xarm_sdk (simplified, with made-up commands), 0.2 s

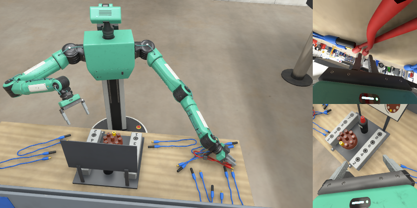R 543 -205 228, 47 33 -82, 58 -82 0, 110. L 829 658 23, 40 72 -56, -91 38 -16, 21. Base. Camera 1588 14 1219, -73 16 -66, 18 98 4
right.set_servo_cartesian([543.0, -204.9, 228.1, 179.9, -34.7, 35.4])
right.set_gripper_position(850)
left.set_servo_cartesian([829.2, 658.4, 23.4, -163.6, 54.3, -99.3])
left.set_gripper_position(159)
base.move(0.0, 0.0, 0.0)

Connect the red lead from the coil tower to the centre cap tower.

right.set_servo_cartesian([542.8, -204.9, 228.2, 179.9, -34.7, 35.4])
left.set_servo_cartesian([828.6, 660.1, 15.8, -163.6, 54.3, -99.3])
base.move(-0.1, 0.1, 0.0)
